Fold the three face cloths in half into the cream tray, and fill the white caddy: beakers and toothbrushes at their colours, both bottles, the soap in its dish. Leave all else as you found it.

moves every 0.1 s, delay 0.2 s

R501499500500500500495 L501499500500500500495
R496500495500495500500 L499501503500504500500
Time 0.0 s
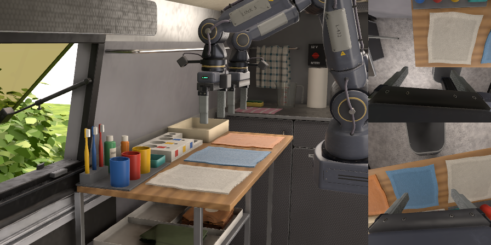C509 R545553665500600500457500410110e613460681 L520548584500600500543500590110e585455557

R488501486500488500490 L495503508500511500490
R483502481500483500500 L491505511500515500500
R483503480500482500487 L491506512500516500495
R484504481500482501500 L492506511500516500500
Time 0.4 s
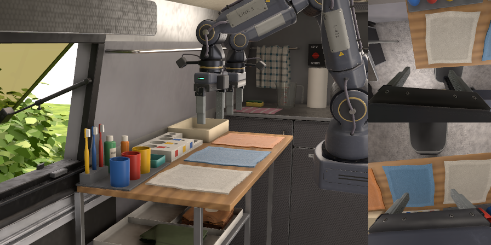C509 R541553661500600500468500405101e611461680 L518549586500600500552500585100e583456558

R485504482500482501495 L493507510500516501495
R485505482500482500500 L493508510500516501500
R486507483500482500495 L493509510500516500495
R487508484499481500500 L493510509500516500500
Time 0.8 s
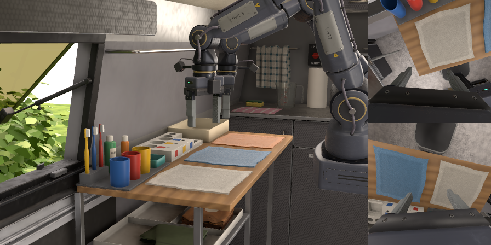C509 R534555652500600500496500400090e603466677 L514552591500600500571500570090e577458560

R488508486499482500495 L494510508500516500495
R488509487500482501500 L494510509500516500500
R489510487500482501495 L495511508500516501495
R491510489500482500500 L496512507500516501500
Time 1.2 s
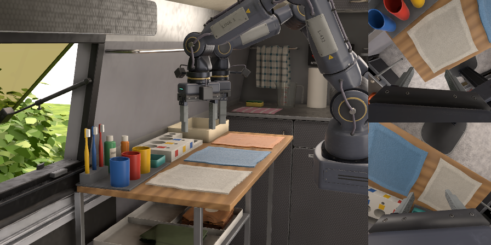C509 R527559645501600500524500403080e596472674 L510557595500600500586500550080e572460562

R492510490500482500495 L496512506500515500495
R493511491500482501500 L496513506500516500500
R494512492500483501495 L496513505500516500495
R495512494500482500500 L498513504500516500500
